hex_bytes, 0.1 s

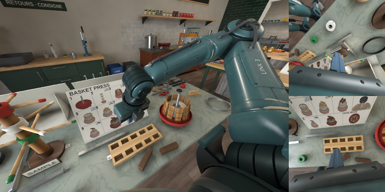R -60 300 269, -21 94 28, 78 -1 62, 0. L -498 274 -17, 13 92 36, -94 0 33, 0. Base. Camera 529, 0 57 82, 100 0 0

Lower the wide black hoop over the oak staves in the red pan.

7D66F580F74A8479B8FFF8008018037BE7C7740FFF800800800
